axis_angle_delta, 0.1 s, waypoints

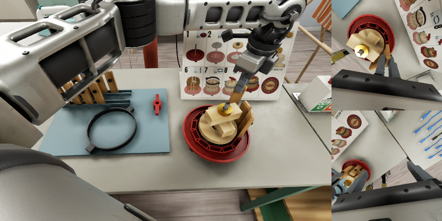R 561 -274 301, 0 0 -100, 0 -100 0, 110. L 521 -17 195, 0 0 -100, 94 -33 0, 11. Base. Head 26 52. Camera 108 32 525, 56 27 -78, 43 -90 0

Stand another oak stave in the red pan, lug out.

right position: 0.0 0.0 0.0
left position: 0.0 -0.3 -1.5; rotation: -0.12 -0.06 0.99 1.5; gripper: 0.0
base: 0.0 0.0 0.0
